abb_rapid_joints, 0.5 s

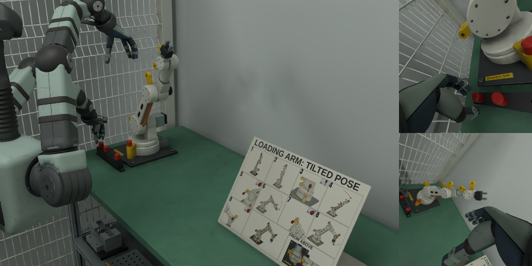R joints 169 -17 33 53 51 -72 -15, 469 13 1362, 0 0 -100, 100 0 0, 81, tips 13 -10 103, 18 89 104, 3 90 105, -11 90 102. L joints 129 13 -2 85 18 -8 9, 620 359 943, -2 0 -100, -86 -50 1, 35, tips 13 -16 104, 20 -63 105, 5 -63 105, -9 -34 55. Torso joints 720. Base. Camera -455 -1053 1657, 72 58 -37, 62 -78 -1
T_ROB_R: MoveAbsJ [169.2,-17.0,33.0,53.0,50.9,-72.0,-15.2], vmax, fine, tool0;
T_ROB_R: g_MoveTo 80.6;
T_ROB_R: Set_thumb [12.5,-10.3,103.3];
T_ROB_R: Set_index [17.8,89.0,104.3];
T_ROB_R: Set_middle [3.3,89.6,105.3];
T_ROB_R: Set_ring [-10.6,89.9,102.2];
T_ROB_L: MoveAbsJ [129.4,12.6,-1.5,84.6,17.7,-7.9,9.0], vmax, fine, tool0;
T_ROB_L: g_MoveTo 34.6;
T_ROB_L: Set_thumb [12.7,-15.7,104.0];
T_ROB_L: Set_index [20.4,-63.1,105.2];
T_ROB_L: Set_middle [5.1,-62.8,105.2];
T_ROB_L: Set_ring [-8.6,-33.6,55.4];
Set_torso [720.4];
Set_base [0.0,0.0,0.0];

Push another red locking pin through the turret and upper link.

T_ROB_R: MoveAbsJ [169.1,-17.0,32.9,52.9,50.9,-72.0,-15.2], vmax, fine, tool0;
T_ROB_L: MoveAbsJ [127.4,12.7,-1.3,83.7,17.3,-6.9,9.3], vmax, fine, tool0;
T_ROB_L: g_MoveTo 34.8;
T_ROB_L: Set_thumb [12.9,-15.8,104.1];
T_ROB_L: Set_middle [5.6,-62.7,104.7];
T_ROB_L: Set_ring [-8.6,-33.5,55.0];
